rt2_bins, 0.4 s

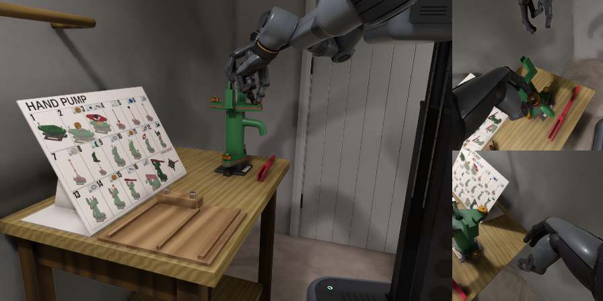R 509 -191 265, -3 16 -99, 99 13 0, 38, tips 17 19 123, 26 74 125, 6 74 125, -13 40 66. L 445 34 218, -9 -7 -99, -80 60 3, 3, tips 15 -34 121, 25 -62 124, 6 -45 64, -14 -43 56. Base. Camera 397 1016 326, 13 -96 -26, -99 -14 1

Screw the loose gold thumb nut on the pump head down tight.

0 128 128 128 128 128 128 153 128 128 128 128 128 128 128 128 128 128 128 128 131 130 128 129 127 129 255 128 128 128 128 128 128 128 128 128 128 128 128 128 128 128
